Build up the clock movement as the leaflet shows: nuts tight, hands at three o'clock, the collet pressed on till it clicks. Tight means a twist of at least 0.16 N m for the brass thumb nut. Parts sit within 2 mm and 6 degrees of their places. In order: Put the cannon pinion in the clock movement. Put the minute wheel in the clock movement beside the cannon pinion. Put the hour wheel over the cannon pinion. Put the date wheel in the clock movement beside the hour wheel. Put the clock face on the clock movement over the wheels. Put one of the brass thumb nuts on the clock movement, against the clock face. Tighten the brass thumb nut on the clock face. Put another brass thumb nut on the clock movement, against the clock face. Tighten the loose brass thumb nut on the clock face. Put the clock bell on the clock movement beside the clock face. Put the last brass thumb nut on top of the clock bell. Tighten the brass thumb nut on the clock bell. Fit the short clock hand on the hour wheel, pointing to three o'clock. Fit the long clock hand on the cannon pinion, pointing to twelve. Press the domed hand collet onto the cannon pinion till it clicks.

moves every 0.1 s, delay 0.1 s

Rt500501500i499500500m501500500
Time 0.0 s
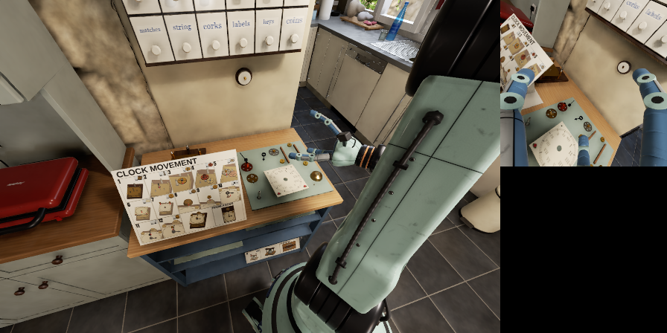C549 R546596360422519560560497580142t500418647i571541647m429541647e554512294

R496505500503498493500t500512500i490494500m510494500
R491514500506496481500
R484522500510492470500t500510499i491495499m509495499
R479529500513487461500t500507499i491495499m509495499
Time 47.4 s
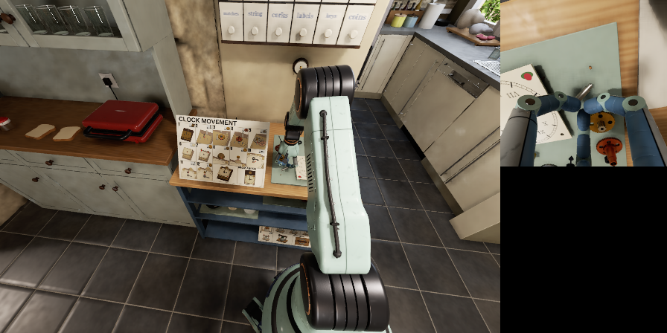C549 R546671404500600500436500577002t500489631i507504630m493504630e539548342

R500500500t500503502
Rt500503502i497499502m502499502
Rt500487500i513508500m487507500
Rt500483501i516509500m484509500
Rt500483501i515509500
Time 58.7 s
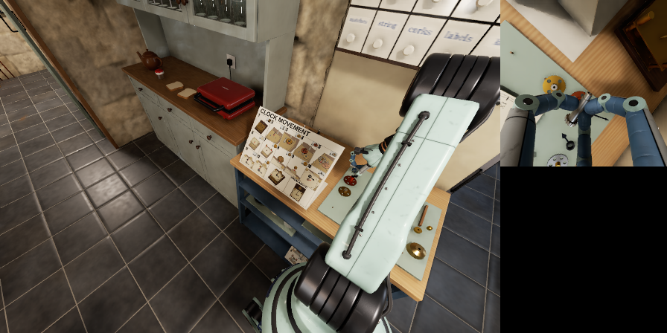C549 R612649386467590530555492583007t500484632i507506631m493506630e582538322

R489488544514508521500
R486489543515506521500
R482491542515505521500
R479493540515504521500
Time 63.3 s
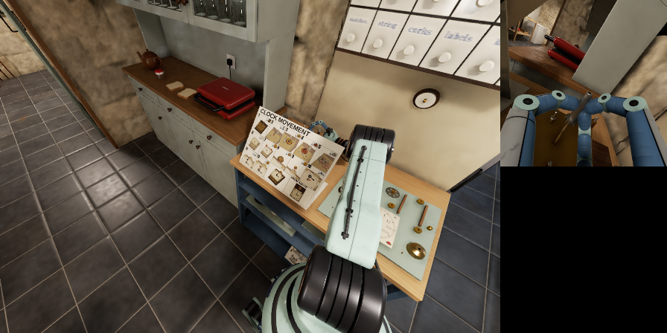C549 R576646442429497570570498571007t500484632i507506631m493506630e584588347

R500502500
R500504500
R500506500
R500506500
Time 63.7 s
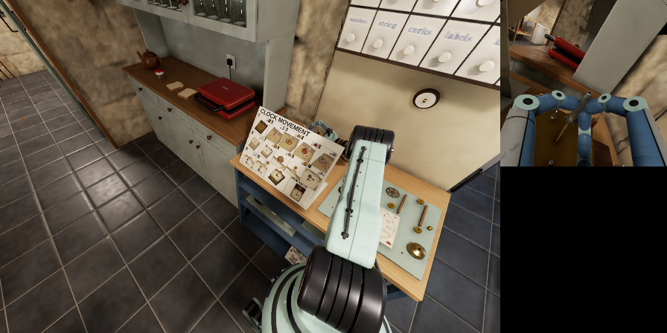C549 R576647442429497570570498571007t500484632i507506631m493506630e584589347

hold
hold
hold
R500502500498500498500t500505497i497497498m502497498
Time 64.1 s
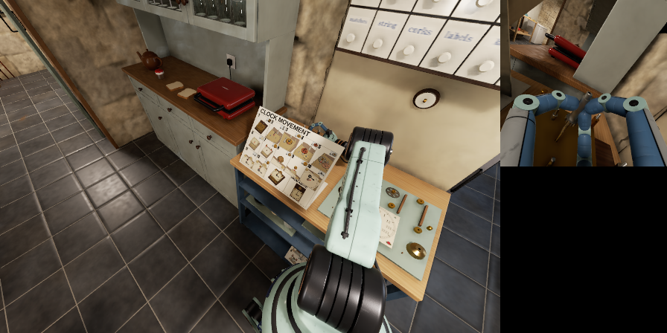C549 R576648442429497570570498571007t500484632i507506631m493506630e584590347

R500505500496500496500t500504498i498497499
R500505500493500493500i499497499m501498499
R500505500491500491500
R499505501490500490500t500504498
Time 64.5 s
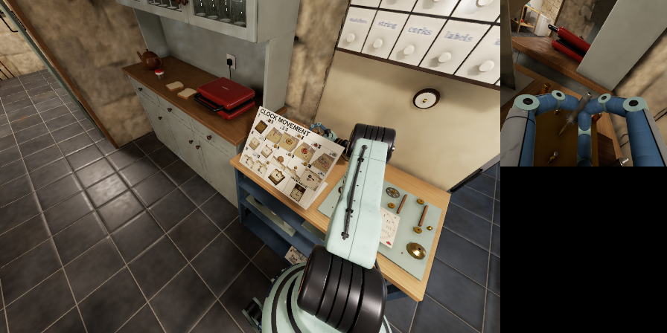C549 R576651443429510570570498571007t500484633i507506631m493506631e583585347

R499507501489500489500i500498499
R499507501488500488500m501498499
R498506501488501488500
R498506501488501488500
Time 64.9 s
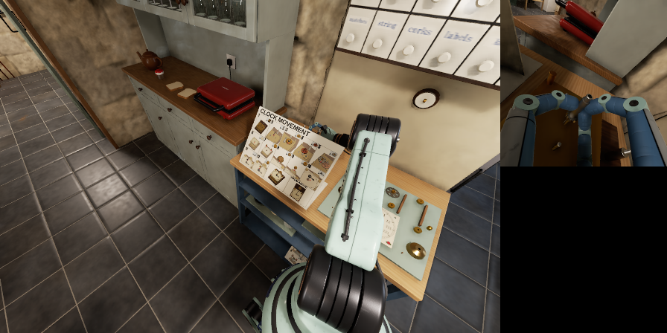C549 R576654443433533567570498571007t500484633i507506630m493506631e581577346

R499505501489500489500t500503498i501498500
R499503501493500493500
R499501501
hold
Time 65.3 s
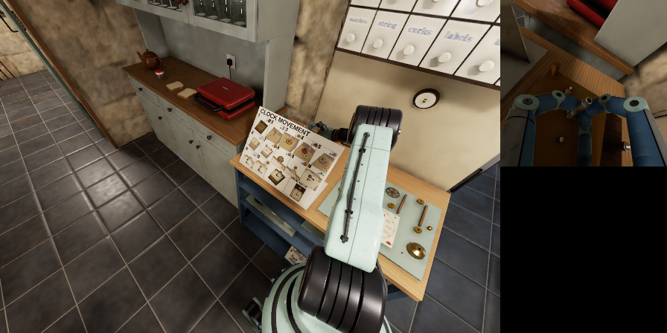C549 R576656443438547563570498571008t500484632i507507630m493506631e578572346

hold
R499503500495500495500
R500506500490500490500
R500506501489500488500
